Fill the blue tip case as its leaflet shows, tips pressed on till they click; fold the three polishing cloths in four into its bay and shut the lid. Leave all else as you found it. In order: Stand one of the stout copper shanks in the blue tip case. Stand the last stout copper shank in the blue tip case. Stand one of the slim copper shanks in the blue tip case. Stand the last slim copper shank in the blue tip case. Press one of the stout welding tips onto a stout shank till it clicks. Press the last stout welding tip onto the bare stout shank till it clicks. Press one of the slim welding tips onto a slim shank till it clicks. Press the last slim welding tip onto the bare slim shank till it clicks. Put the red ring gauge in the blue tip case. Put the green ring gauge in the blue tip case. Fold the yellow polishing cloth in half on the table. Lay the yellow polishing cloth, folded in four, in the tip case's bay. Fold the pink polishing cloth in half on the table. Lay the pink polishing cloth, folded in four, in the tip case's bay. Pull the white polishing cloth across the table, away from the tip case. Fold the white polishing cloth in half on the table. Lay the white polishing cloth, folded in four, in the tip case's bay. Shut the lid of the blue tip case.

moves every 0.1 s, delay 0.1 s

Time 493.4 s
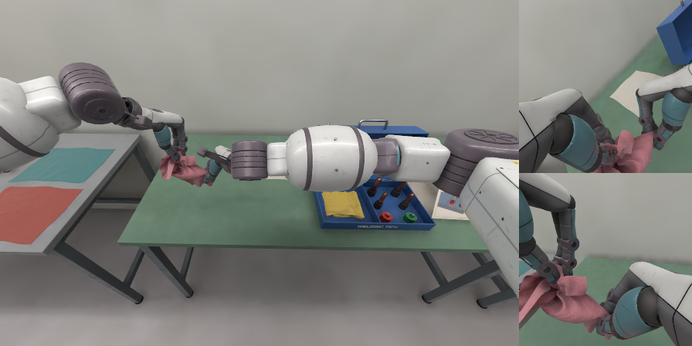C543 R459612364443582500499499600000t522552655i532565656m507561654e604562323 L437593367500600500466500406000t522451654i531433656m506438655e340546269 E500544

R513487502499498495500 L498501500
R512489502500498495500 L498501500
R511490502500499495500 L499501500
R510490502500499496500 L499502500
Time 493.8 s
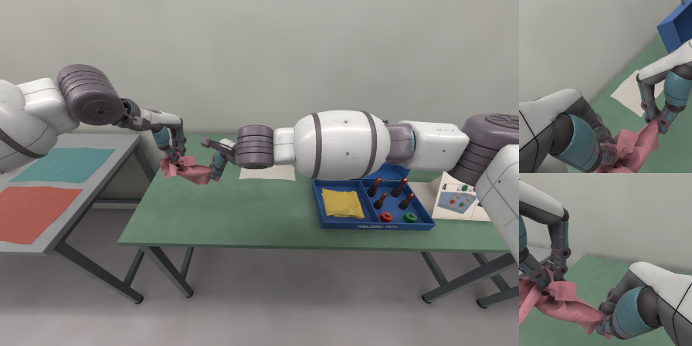C543 R464608364450587498496500600000t522552655i532565656m507561654e607555323 L436593367500600500466500406000t522451654i531433656m506438655e339546268 E500544

R508493501500499497500 L499501500
R505496501
R502498501500500499500
hold
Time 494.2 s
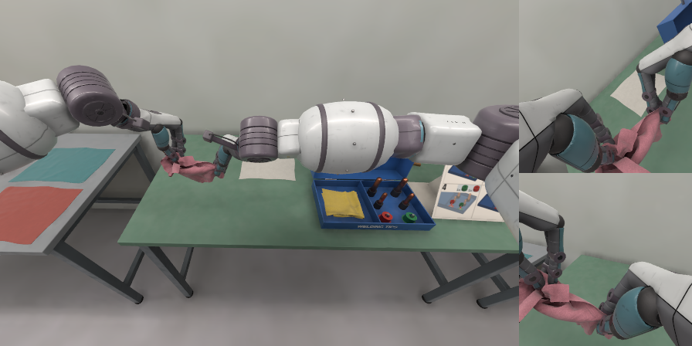C543 R467605365453588498495500600000t522552655i532565656m507561654e609551323 L436594367500600500466500406000t522451654i531433656m506438655e339546268 E500544

hold
hold
L500500500
hold
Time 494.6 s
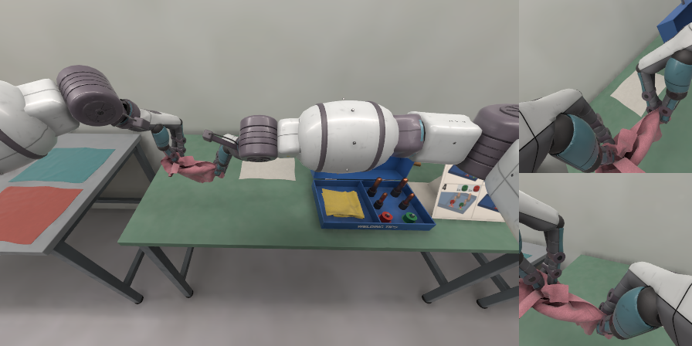C543 R467605365453588498495500600000t522552655i533565656m507561654e609550323 L436594367500600500466500406000t522451654i531433656m506438655e339546268 E500544

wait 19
R500498500
R499495500500500499500 L499498500
R499490500 L499496500
R498485500500499498500e497485503 L499495500
R498481500500499497500e497481503 L499494500
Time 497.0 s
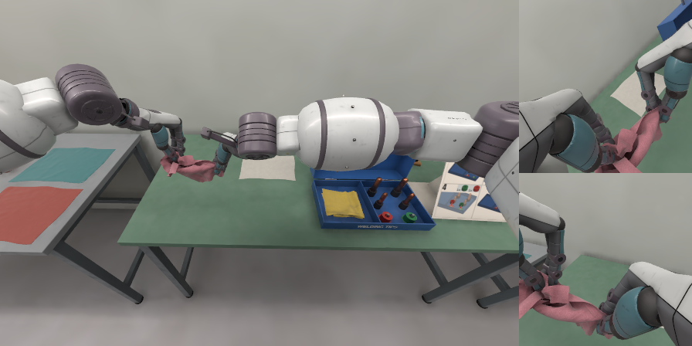C543 R467603365454589498495500600000t522552655i533565656m507561654e608549323 L436593367500600500466500406000t522451654i531433656m506438655e339546267 E500544

R498479500500499497500e495481503 L499493500
R498478500500499497500e495482503 L499492500
R498478500500499497500e495482503 L499494500
R498477500500499497500e496482502 L499493500
